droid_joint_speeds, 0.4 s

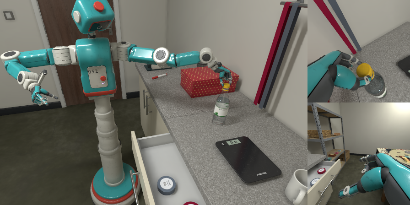R joints 104 99 -110 134 -127 13 -92, 325 -177 377, 34 77 -54, 94 -25 23, 47, tips 10 -8 81, 10 69 82, 4 28 49, -6 26 44, -14 26 40. L joints 84 45 46 27 -41 -59 41, 354 574 367, 47 4 -88, 8 -100 -1, 17, tips 9 -13 82, 10 -49 83, 4 -30 41, -6 -28 37, -14 -28 34. Torso joints 433. Camera 1056 36 773, -82 22 -53, 26 97 0

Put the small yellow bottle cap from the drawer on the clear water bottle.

[0.00, 0.00, 0.00, 0.00, 0.00, 0.00, 0.00, 0.26, 0.000, 0.000, 0.000, 0.000, 0.000, 0.000, 0.000, 0.000, 0.000, 0.000, 0.000, 0.000, 0.000, 0.000, 0.000, -0.07, -0.01, 0.03, 0.04, 0.03, 0.01, -0.01, 0.97, 0.000, 0.000, 0.000, 0.000, 0.000, 0.000, 0.000, 0.000, 0.000, 0.000, 0.000, 0.000, 0.000, 0.000, 0.000, 0.000]
